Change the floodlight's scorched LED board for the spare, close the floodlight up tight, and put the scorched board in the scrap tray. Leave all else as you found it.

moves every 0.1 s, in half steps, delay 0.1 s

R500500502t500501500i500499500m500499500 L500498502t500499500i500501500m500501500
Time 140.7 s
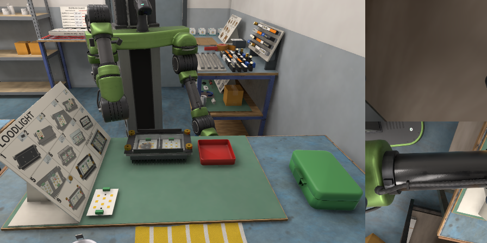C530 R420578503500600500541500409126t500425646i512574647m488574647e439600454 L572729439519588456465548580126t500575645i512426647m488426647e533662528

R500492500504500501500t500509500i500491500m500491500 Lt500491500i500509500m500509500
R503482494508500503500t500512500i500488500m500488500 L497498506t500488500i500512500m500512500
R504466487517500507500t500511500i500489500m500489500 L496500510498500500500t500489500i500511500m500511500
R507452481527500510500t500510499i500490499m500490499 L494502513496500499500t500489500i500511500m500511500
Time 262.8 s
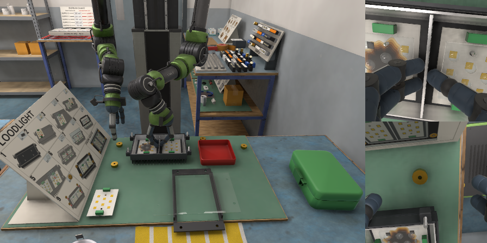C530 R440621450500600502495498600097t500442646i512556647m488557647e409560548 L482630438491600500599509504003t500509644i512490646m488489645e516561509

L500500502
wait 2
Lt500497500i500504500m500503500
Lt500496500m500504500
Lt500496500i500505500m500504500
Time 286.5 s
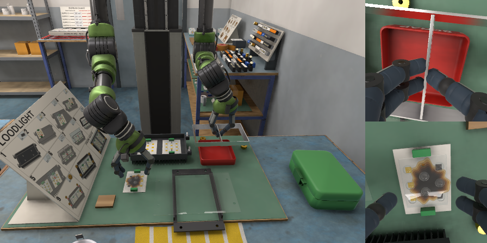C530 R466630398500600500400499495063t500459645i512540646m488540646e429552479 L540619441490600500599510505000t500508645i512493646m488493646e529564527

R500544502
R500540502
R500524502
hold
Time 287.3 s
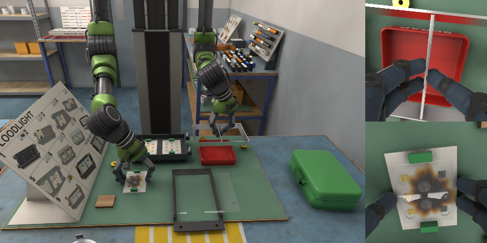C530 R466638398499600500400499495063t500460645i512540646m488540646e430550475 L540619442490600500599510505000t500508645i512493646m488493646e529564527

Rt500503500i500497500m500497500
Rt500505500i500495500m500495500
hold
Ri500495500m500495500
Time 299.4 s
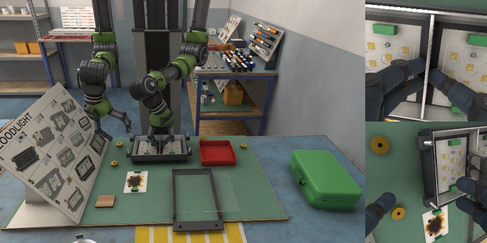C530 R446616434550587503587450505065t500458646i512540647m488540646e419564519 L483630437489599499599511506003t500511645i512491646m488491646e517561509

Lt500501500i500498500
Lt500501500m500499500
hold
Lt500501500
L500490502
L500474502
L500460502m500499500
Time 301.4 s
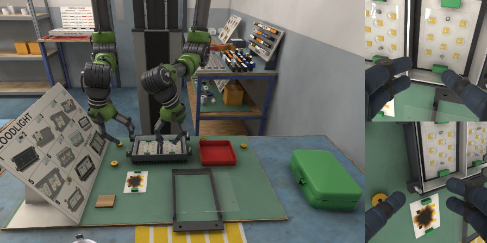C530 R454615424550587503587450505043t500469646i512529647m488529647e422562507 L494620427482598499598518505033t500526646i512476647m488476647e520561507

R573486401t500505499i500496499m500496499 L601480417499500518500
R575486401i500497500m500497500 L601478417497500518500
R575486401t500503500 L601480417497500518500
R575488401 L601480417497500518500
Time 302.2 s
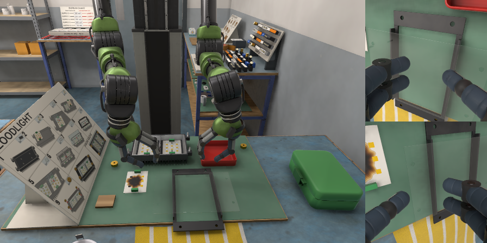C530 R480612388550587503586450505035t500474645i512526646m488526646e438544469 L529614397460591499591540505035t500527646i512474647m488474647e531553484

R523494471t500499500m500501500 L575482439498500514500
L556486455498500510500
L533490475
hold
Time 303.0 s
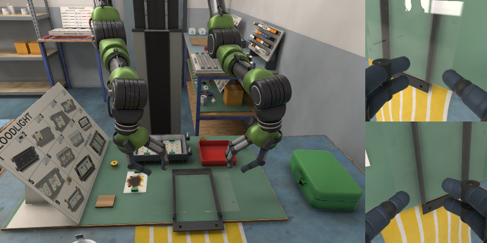C530 R485611381550587502587450505035t500473645i512525646m488526646e442535460 L545610384450587498587550504035t500527646i512474647m488474647e540542469

hold
R497496504 L495498503
R495496503
hold
hold
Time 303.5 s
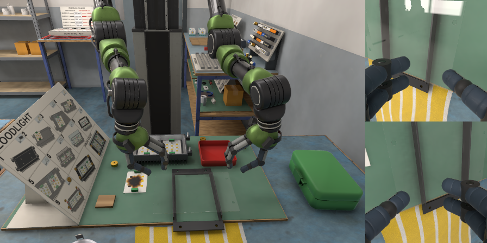C530 R485610381550587502587450505035t500473645i512525646m488526646e442535460 L545611384451587498587549504035t500527646i512474647m488474647e540542469

hold
hold
R499508504e501504494 L498508502e501506494
R499524504e501520494 L498524502e501522494
R497542504e501534492 L498544502e501538494
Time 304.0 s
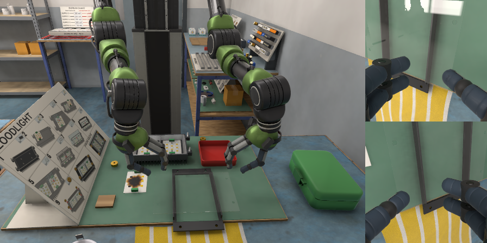C530 R485611381550587502587450505035t500473645i512525646m488526646e442536460 L545612384451587498587549504035t500527646i512474647m488474647e540542469

R498554502e502540490 L500554502e501544494
R498558502e502540490 L500558502e501546494
R500554502e501542492 L500552502e501546494
R500540502e501546496 L498540502e500548498
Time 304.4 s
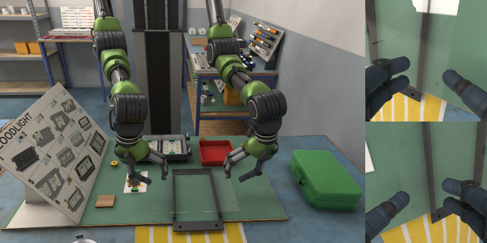C530 R485621381550587503587450505035t500473645i512525646m488526646e442543460 L545621384451587498587550504035t500527646i512474647m488474647e540550469

Re500534498 Le500534498
L497506504
hold
hold
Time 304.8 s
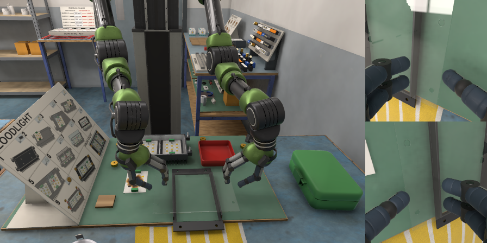C530 R485625381550587502586450505035t500473645i512525646m488526646e442550460 L545625384451587498587549504035t500527646i512474647m488474647e540557469

hold
hold
R497520506 L495518503498500502500
R499538508 L491538507498498502500
R499546508 L490546509
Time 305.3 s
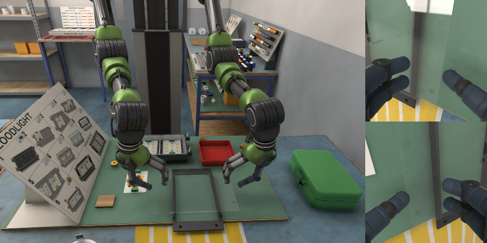C530 R485626381550587502586450505035t500473645i512525646m488526646e442550460 L544626384450587498587550504035t500527646i512474647m488474647e540557469

R499538506 L495538505
R499526504500502500500 L498524502
R499514504 L498514502
R504504503 L493506503
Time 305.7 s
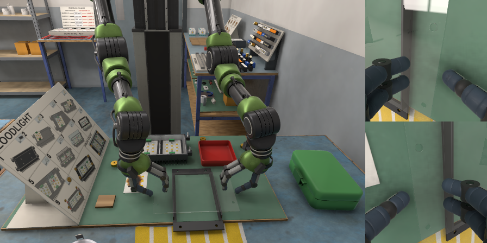C530 R485634382550587502586450504035t500473645i512525646m488526646e443548458 L543633384450586497586550504035t500527646i512474647m488474647e540556468

R508500503 L489500502
R509498506 L486498502
R511496506 L484498501
R513496504 L481496503
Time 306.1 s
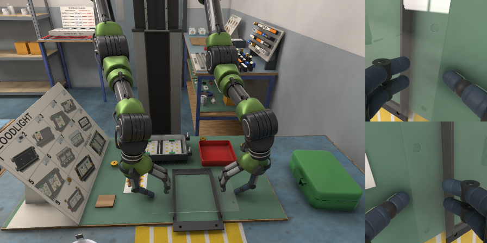C530 R487634382550587502587450504035t500473645i512525646m488526646e444546457 L542634384450586497586550504035t500527646i512474647m488474647e540556468

R515494505 L481494503
R515492505 L481492503
R515490505 L482490501
R513492504 L484492501t500496499
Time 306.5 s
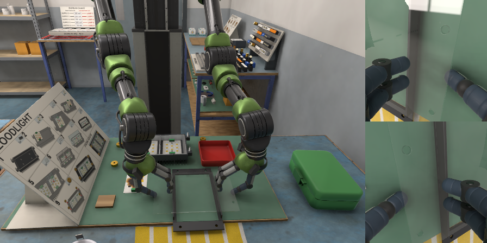C530 R489634382550587502587450504038t500470646i512525646m488526646e446545456 L540634384450587497586550504038t500530646i512474647m488474647e538557469

Rt500505499
Rt500506499 Lt500494498
Rt500507499 Lt500493498
Rt500507499 Lt500492498
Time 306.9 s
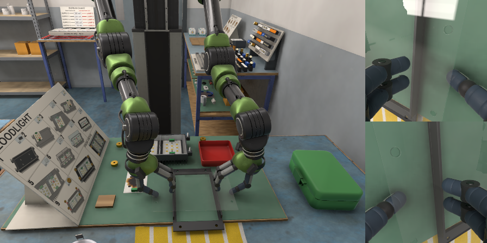C530 R490634382550587502587450504039t500470646i512525646m488526646e447544455 L538634384450587497586550505040t500531646i512474647m488474647e538557469

Rt500508499 Lt500492499
Rt500505499 Lt500492499
R501494504i500498500m500498500 Lt500498500i500501500m500502500
R501492504t500508498i500494499m500494499 L496494501t500496499i500504499m500505499
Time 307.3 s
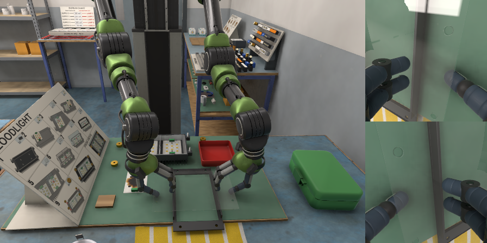C530 R490634382550587502587450504036t500472646i512525646m488526646e447544455 L538634384450587497586550505037t500528645i512474647m488474647e538557469

R501490504t500513496i500491498m500491498 L496492501t500491497i500507498m500508497
Rt500514496i500491498m500491498 L496490501t500486496i500510498m500510497
R499492506m500493498 L496488499i500507498
R501492506t500512496 L496488499t500487497i500506499m500506499
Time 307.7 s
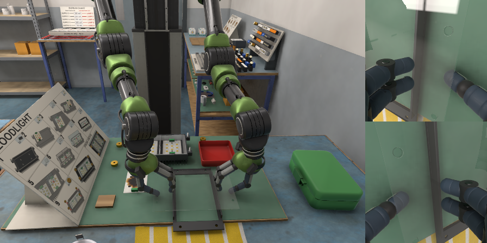C530 R491633382550586502586450504033t500473645i512524646m488523646e446544456 L538633384450586497586550505030t500528645i512480645m488481645e538558469

R501488506 L496486499
R501486504 L496484501
R501478504 L496478501
R501468506 L496466501
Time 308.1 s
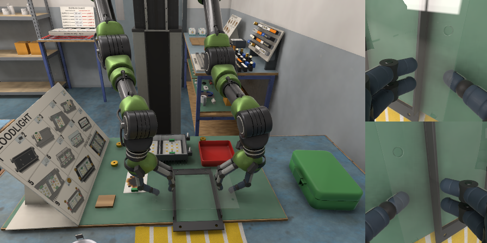C530 R490632382551586502586449504033t500473645i512523646m488523646e445546457 L538632384449586497586551504028t500527645i512482645m488483645e538558470

R501456506 L496454501
R501448506 L496446501
R498446512 L490446509
R490450527 L482450525
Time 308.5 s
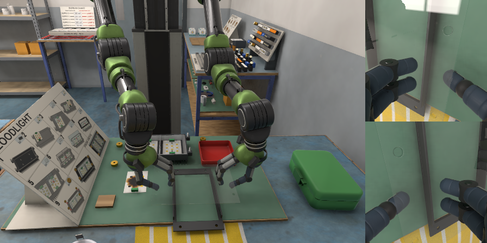C530 R490626382551586502586449504032t500473645i512523646m488523645e444549460 L538626384449586497586551504028t500527645i512482645m488483645e538559471

R476460549 L470458548
R462474573 L456470570
R453484589 L445482586
R447492597 L440490593
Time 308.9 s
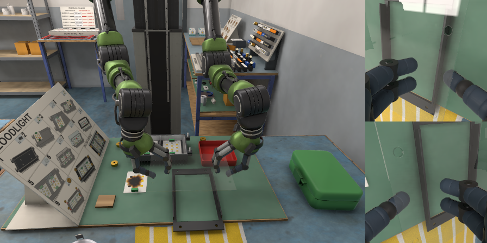C530 R487619388551586502586449504032t500473644i512523646m488523645e440558469 L534619391449586497586551504028t500527645i512482645m488483645e535564478

R445496598 L439494597
R445500598502498502500 L439496597
R447500599 L439498597
R447500599 L439498597
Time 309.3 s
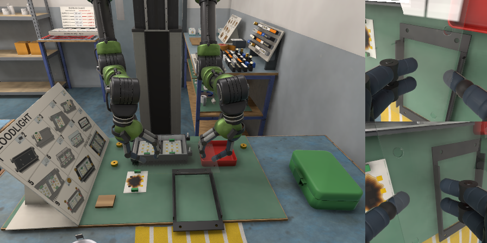C530 R477618405551586502586449504032t500473644i512523646m488522645e433569485 L525618407449586496586551504028t500527645i512483645m488483645e531572494

R447498601 L439496597
R447498601 L439496597
R447500597 L440498595
R450502591 L445500590
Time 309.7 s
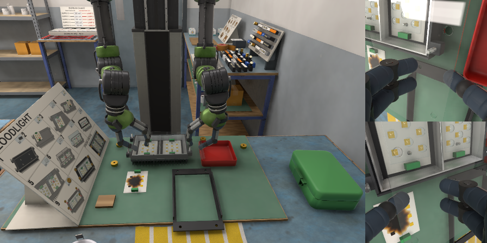C530 R467618421552586502586448504032t500473644i512523646m488522645e426576501 L515618424449586496586551504028t500528645i512483645m488483645e528577510

R461508577 L453506573
R475518551 L470516548
R490522527 L482522523
R498516512 L492516509
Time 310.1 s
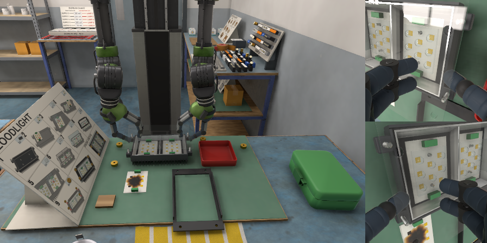C530 R459619435552586502585448504032t500473644i512523646m488522645e421578515 L507619437449586497586551504028t500528645i512483645m488483645e528579523

hold
hold
hold
R508504503500498502500 L500498502501500496500
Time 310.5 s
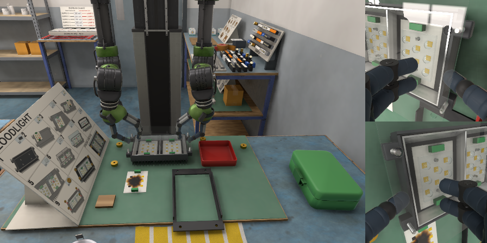C530 R458621435552586503586448504032t500473644i512522646m488522645e420578516 L506622438449586497586551504028t500528645i512483645m488483645e528579524

R512508502500498500500 L504500503501498494500
R512514502 L504506501
R508514501500498502500 L502510500
R506516503i500492498m500496500 L498514502
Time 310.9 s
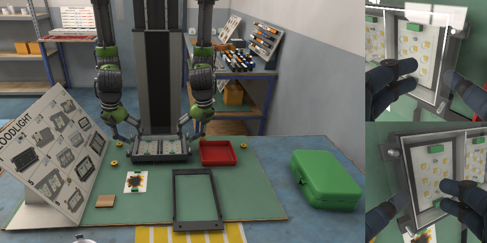C530 R459623436553585503585447504032t500473644i512522646m488522645e420578516 L507622438450587497587550505028t500528645i512483645m488483645e528579524

R504516503 L498514502
hold
hold
hold
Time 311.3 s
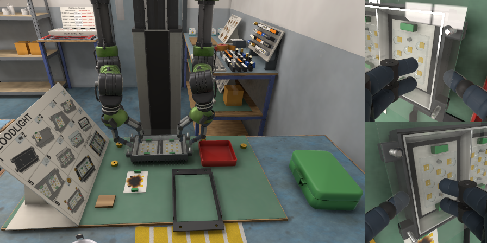C530 R460625435553585503585447504032t500473644i512522646m488522645e420578517 L508625438451587497587550505028t500528645i512483645m488483645e528579524

L496498501
hold
R503502505 L496500501
R503510505 L496506501
R503516505 L496514501
R503514505 L496512501
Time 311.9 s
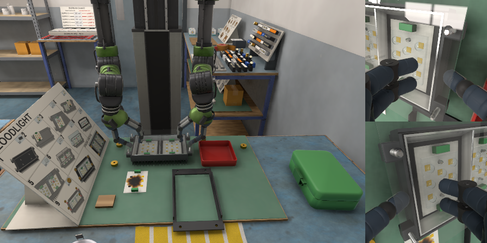C530 R460626435553585503585447504032t500473644i512522646m488522645e420578517 L508626438451587497587549506028t500528645i512483645m488483645e528579524

R503508505
hold
hold
hold
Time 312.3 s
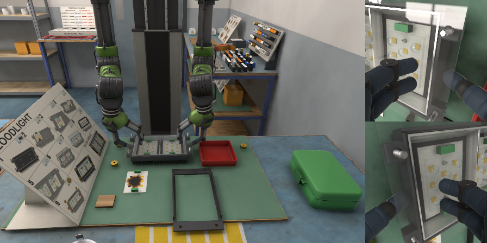C530 R460628435553585503585447504032t500473644i512522645m488522645e420578517 L507627438451587497587549506028t500528645i512483645m488483645e528579525

Rt500506499i500496499m500498500 Lt500488496i500502499m500502499
Rt500499500i500499500m500499500 Lt500494499i500496501m500496501
Rt500499500i500502500m500502500 L498498502t500501500i500490502m500490502
Rt500499499i500504500m500504500 Lt500503501i500488502m500488502
L498498502t500504500m500490501
Rm500502500 Lt500502500m500495500
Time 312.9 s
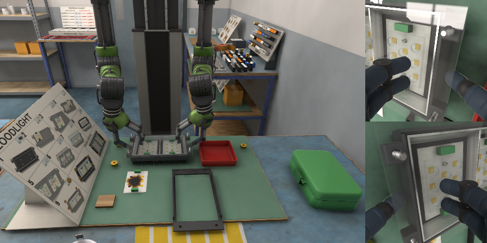C530 R460628436552585503585448505038t500469645i512524645m488524645e420578517 L507627438451587497587549505040t500531646i512474647m488474646e528579525

Rt500501500 Lm500498500
R500498502
R494498501 L506498503t500498500
R484500501t500502500 L516500503
R476502500 L524502504t500497499
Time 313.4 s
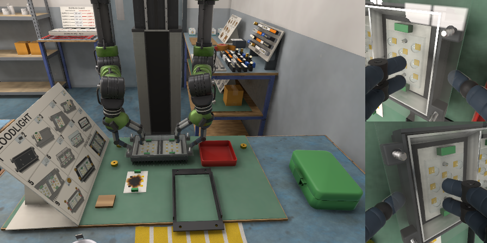C530 R460628436552586504585448505039t500468645i512525645m488525645e420578517 L508627438451587497587549505045t500532646i512471647m488471646e528579524

R471504501t500502500 L528504505
R474494500i500503501m500503501 L526494504t500499500
R480474501m500504501 L518474501
R490458500t500499501i500504501 L512458500t500501500
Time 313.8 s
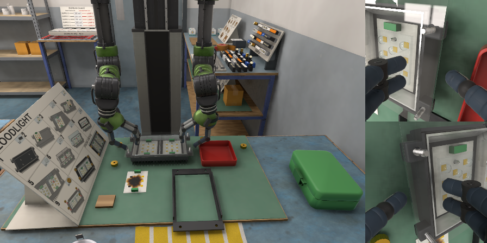C530 R455628435552586503585448505038t500470645i512526646m488526646e420579518 L512627439451587497587549505042t500530645i512471647m488471646e528579525

R496452501 L506450501
R500460502 L502460502
R500474502m500501500 L500476502
hold
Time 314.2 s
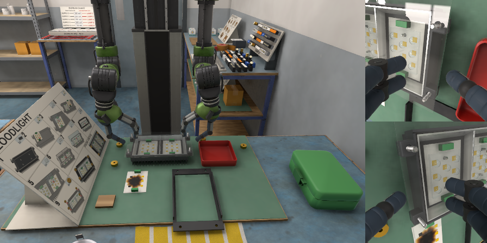C530 R454621435551586503586448505042t500469646i512529646m488528646e420578517 L513620438451587497587549506043t500531645i512471647m488471646e528579524

hold
L500498502
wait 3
R502500500
L502500502
hold
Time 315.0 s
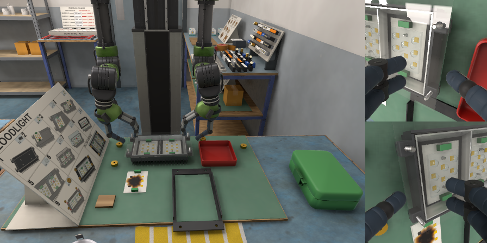C530 R454620435551586503586448505043t500469646i512529646m488529646e420578517 L513619439451587497587549505043t500531645i512471647m488471646e528579524

hold
hold
R492476509492498501500 L500500474499500492500t500504500i500495500m500495500
R485450518485498504500 L501504443501500484500t500513500i500487500m500487500
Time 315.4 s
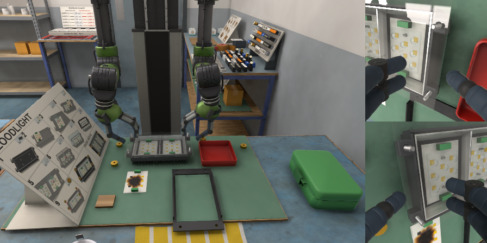C530 R454620435551586503586448505043t500469646i512529646m488529646e420578517 L513620438452587497587549505043t500531645i512471647m488471646e528579524

R471420530478496509500 L501508407500500476500t500518500i500482500m500482500
R461408538473494514500 L501510387501500470500
R444416556472494522500 L500512376501500468500t500508500
R430434569473494530500 L501510372502500466500
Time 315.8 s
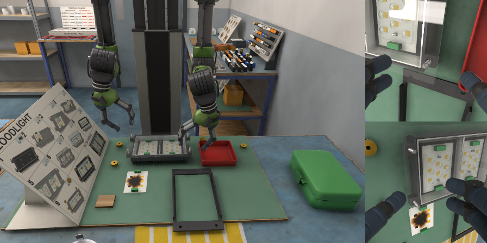C530 R449607440546588493588455514043t500469646i512529646m488529646e418579524 L514622422465594498593535506077t500548645i512454647m488454647e527577510

R420460580482496536500 L503512375502500466500
R413480585491498539500 L503510375500500465500
R411498585502502539500 L501510383499500467500
R411510583510506538500 L502510391501500470500
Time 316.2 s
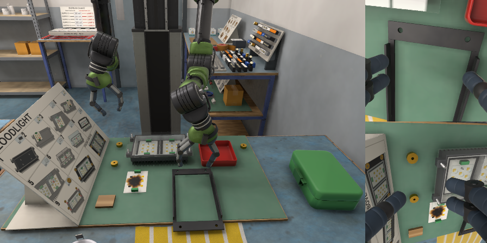C530 R434600453527595484595476520043t500469646i512529646m488529646e413577540 L515624399485599499599515506080t500549645i512452647m488452646e522569487

R418534578516512535500 L501508411500500476500
R428556569521516530500 L501506431499500482500
R444576554521516522500 L502504462
R461582538518514515500
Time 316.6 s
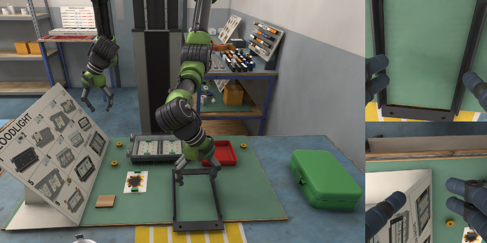C530 R419607466507599492599494511043t500469646i512529646m488529646e410574551 L515626384499600500600501506080t500549645i512452647m488452646e516556468

R476572524513508510500
R485554518507506507500
R492530511503502505500
hold
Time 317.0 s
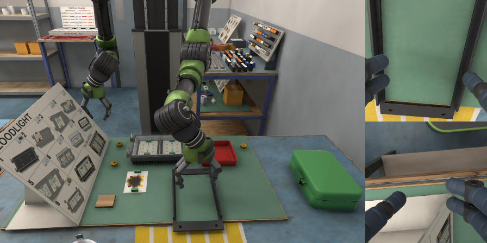C530 R415619470501600499600500506043t500469646i512529646m488529646e410573555 L516626383500600500600500506080t500549645i512452647m488452646e515553465

hold
hold
L500498502
hold
hold
R502498500
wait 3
